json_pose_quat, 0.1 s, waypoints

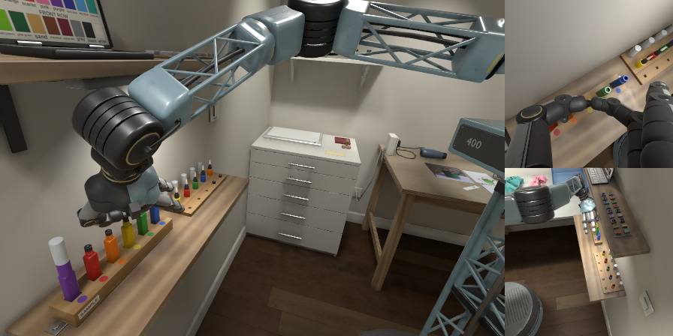R 893 -14 110, 30 -47 -83, -79 -61 6, 5, tips 0 -16 158, 30 110 169, 0 12 160, -30 111 168. Base. Camera 646 447 443, -3 -91 -41, -100 0 7
{"arm": {"position": [0.893, -0.014, 0.110], "rotation": [0.155, 0.864, -0.411, 0.247], "gripper": 0.005, "thumb": [0.000, -0.016, 0.158], "index": [0.030, 0.110, 0.169], "middle": [0.000, 0.012, 0.160], "ring": [-0.030, 0.111, 0.168]}, "base": [0.000, 0.000, 0.000]}

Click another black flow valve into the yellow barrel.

{"arm": {"position": [0.893, -0.015, 0.100], "rotation": [0.151, 0.866, -0.411, 0.243], "gripper": 0.000, "thumb": [0.000, -0.013, 0.157], "index": [0.030, 0.114, 0.166], "middle": [0.000, 0.009, 0.159], "ring": [-0.030, 0.105, 0.170]}}
